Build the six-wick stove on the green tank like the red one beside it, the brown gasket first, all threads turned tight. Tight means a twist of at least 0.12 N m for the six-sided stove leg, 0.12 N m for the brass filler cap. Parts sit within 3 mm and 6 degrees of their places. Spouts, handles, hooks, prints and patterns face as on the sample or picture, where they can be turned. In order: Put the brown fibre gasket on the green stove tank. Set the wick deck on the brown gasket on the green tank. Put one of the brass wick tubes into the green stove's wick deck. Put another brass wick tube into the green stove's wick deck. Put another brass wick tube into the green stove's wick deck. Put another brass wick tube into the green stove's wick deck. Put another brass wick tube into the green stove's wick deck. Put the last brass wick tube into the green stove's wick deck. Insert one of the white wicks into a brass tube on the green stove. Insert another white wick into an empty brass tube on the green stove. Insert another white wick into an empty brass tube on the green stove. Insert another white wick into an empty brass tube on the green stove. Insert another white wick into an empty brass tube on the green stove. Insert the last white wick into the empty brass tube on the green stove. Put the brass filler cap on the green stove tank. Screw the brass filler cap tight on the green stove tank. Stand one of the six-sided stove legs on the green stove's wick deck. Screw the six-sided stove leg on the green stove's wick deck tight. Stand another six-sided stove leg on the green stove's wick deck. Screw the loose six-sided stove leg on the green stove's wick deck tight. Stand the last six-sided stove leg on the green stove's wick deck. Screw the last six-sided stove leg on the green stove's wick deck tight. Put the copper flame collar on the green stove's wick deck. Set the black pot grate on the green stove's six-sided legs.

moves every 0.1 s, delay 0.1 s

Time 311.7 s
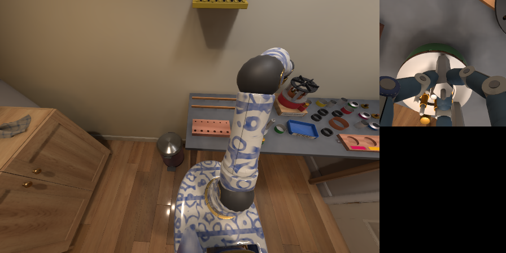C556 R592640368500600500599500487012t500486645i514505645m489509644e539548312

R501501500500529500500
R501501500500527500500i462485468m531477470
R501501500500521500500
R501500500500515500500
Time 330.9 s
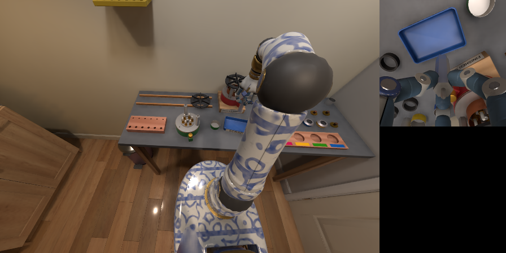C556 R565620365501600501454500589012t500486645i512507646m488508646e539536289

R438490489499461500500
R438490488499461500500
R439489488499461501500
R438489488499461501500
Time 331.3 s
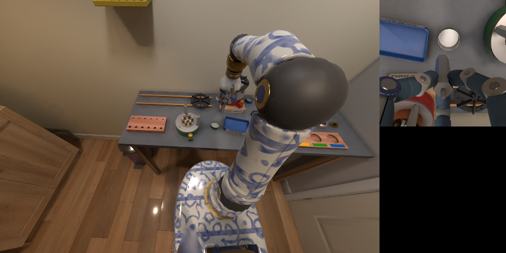C556 R538616361501600501413501549012t500486645i512507646m488508646e535533281

R438489489499461500500
R438489489499461500500
R439491489499461501500
R441497489500463501500
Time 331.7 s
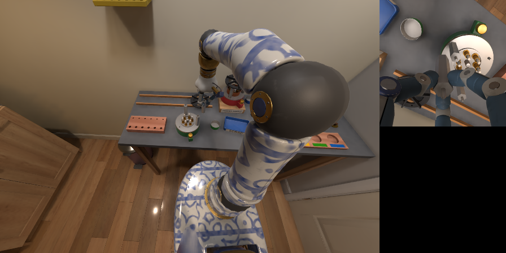C556 R512611356501600500400501494012t500486645i512507646m488508646e531533277

R445505490500465501500
R455518492500471501500
R466529494500478501500
R479534496500487501500
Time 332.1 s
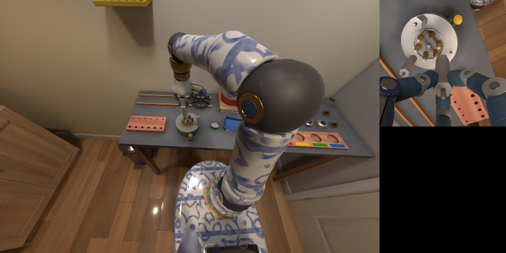C556 R489614351501600500416501446012t500486645i512507646m488508646e527534281

R489533498500494500500
R496526499500498500500
R499516500500499501500
R501507500
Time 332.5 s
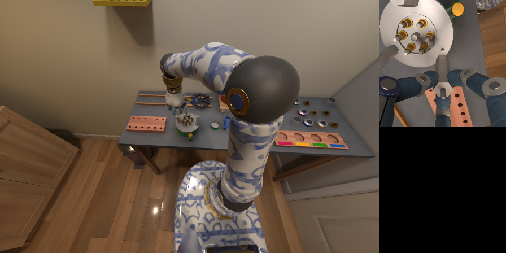C556 R483627350501600500424501435012t500486645i512507646m488508646e524535286

hold
hold
hold
R500501500
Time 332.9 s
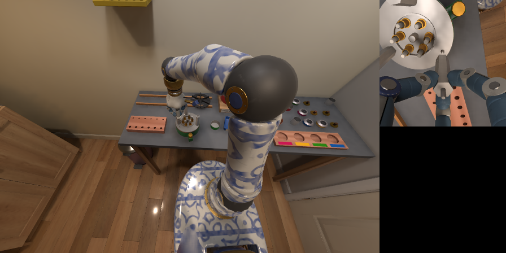C556 R483629350500600500424500435012t500486645i512507646m488508646e524536286

R500503500
R501505500
R501505500
R501505500
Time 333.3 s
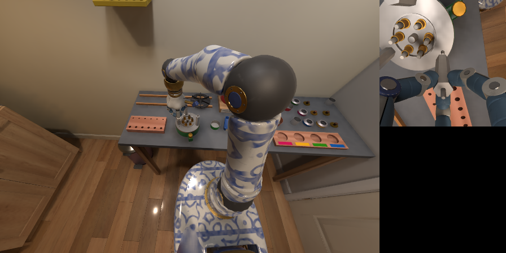C556 R483631350500600500424500435012t500486645i512507646m488508646e524536287

R501505500
R501505500499500500500
R501505500
R500506500
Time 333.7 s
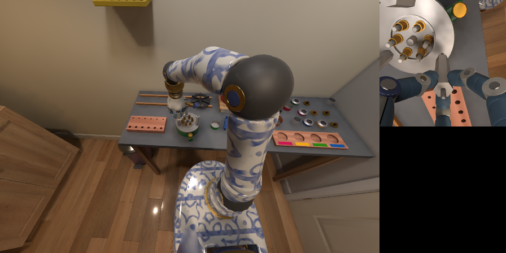C556 R484633350500600499424499435012t500486645i512507646m488508646e524536288

R500506500
R501505500500500501500
R501505500
R500504500
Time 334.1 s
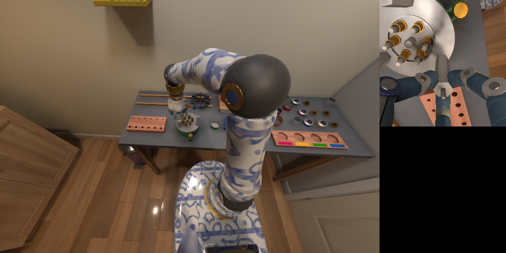C556 R484636350499600499424499435012t500486645i512507646m488508646e524537289

R500504500t499522487i470484476m530482476
R500504500
R500505500
R500504500
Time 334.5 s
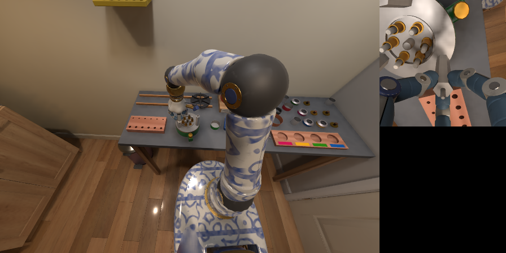C556 R484638350499600499424498435012t500486645i512508646m487507646e524537289

R500500500
hold
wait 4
R500500500500504500500
R500500500500509500500t499526483i466481469m535480469
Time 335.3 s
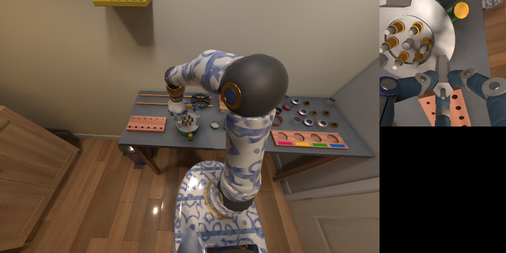C556 R484638350499600499424498436012t500486645i512508646m487507646e524537290

R500500500500520500500t499527481i465480467m536479467
R500500500500532500500t499528481
R501500500500545500500t499528481
R500500500500553500500t499527482
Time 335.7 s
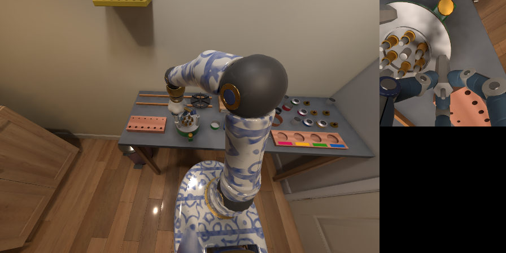C556 R484638350499600499406499467012t500487645i512507645m488507646e523537289

R500500500500556501500
R500500500500557501500
R500500500500557501500
R500500500500557500500
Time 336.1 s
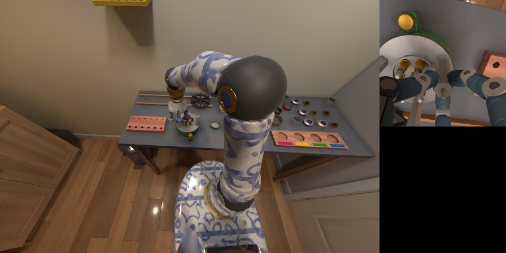C556 R484638350498600501411498546012t500486645i512507645m488507646e522536287

R500500500500557500500
R500500500500557501500
R500500500500557501500
R500500500500557501500
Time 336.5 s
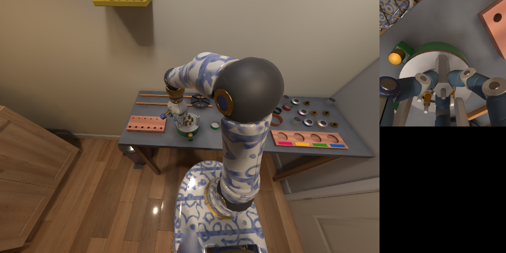C556 R484638350499600502474498596012t500486645i512507645m488507646e520536286

R500500501500557501500
R500500501500557500500
R500500501500557500500
R500500500500557501500
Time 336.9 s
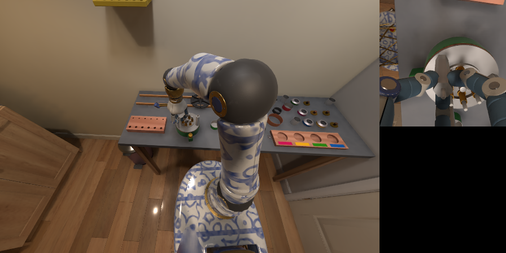C556 R484638350501600502554498584012t500486645i512507645m488507646e518537286

R500500500501557501500
R500500501500557500500
R500500501500557500500
R500500501500557500500e491501497
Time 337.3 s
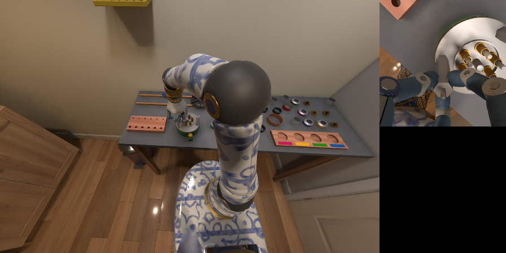C556 R484638350502600500598498517012t500486645i512507645m488507646e516537285

R500500500501557500500
R500500501501556500500
R500500501500550501500
R500500500500541501500
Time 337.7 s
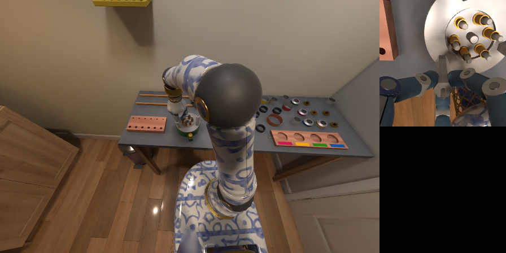C556 R483638350502600500580498440012t500487645i512507645m488507646e513537285

R500500500500527500500
R500500500500514500500
hold
R500500500500501500500
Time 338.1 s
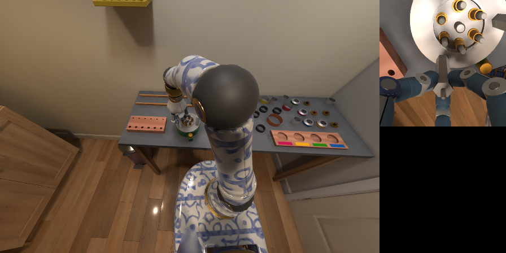C556 R484638350501600499555498417012t500486645i512507645m488507646e512538284

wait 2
Rt499515492i479488486m521488486
Rt500501500i499500500m501500500
Rt500499500i501500500m499500500
Rt500498500i501501500m499501500
R500501500t500498499i501500499m499500499
Rt500498499i501501499m498501499
Rt500492500i506503500m493504500
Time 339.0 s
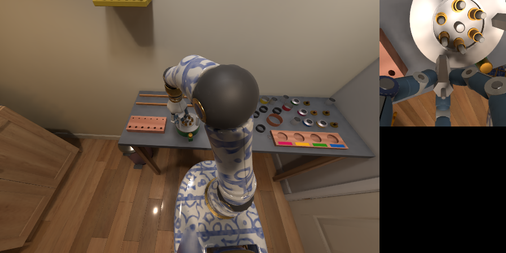C556 R484638350501600499555498417018t500484646i515509646m485509646e512538284

Rt500493501i508504500m492504500
Ri506503501m495503501
Rt500498501
Rt500499501
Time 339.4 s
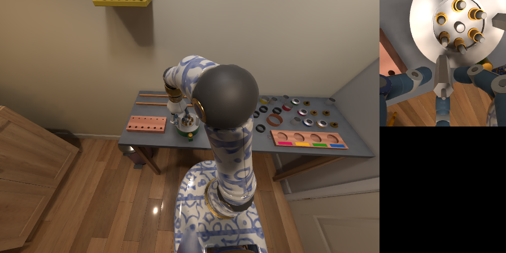C556 R484638350501600499555498417032t500477646i521512646m479512646e512538284

hold
R500500500500498500500
R500500500500494500500
R500500500500486500500
R501500500500474500500
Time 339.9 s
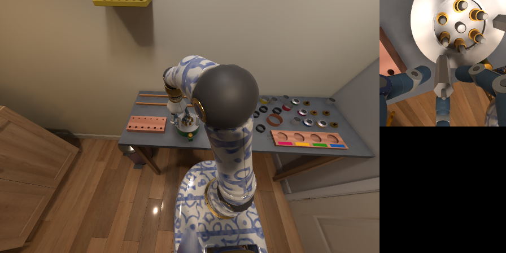C556 R483638350501600499558498419033t500476647i522513646m479513647e512538284

R501499500500461500500
R500499500500451500500
R500500500500445500500
R500500500499444501500
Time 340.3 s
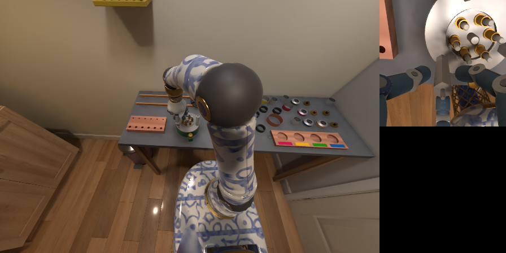C556 R484638350502600499591498459033t500476647i522513646m479513647e513537285

R500500500499444501500
R500500501500444500500
R500500500500443500500
R500499500499443500500
